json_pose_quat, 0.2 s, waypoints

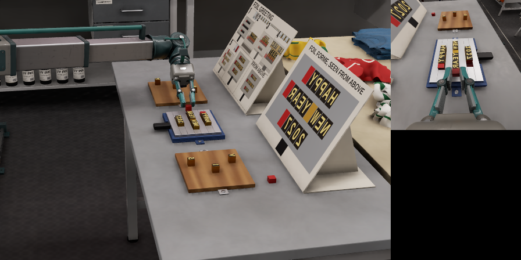R 860 75 54, -1 -87 -50, -100 1 0, 17. Base. Camera 482 -1742 808, 20 89 -42, 98 -21 2
{"arm": {"position": [0.860, 0.075, 0.054], "rotation": [0.356, 0.609, -0.616, 0.350], "gripper": 0.017}, "base": [0.000, 0.000, 0.000]}

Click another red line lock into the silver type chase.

{"arm": {"position": [0.860, 0.073, 0.053], "gripper": 0.007}}
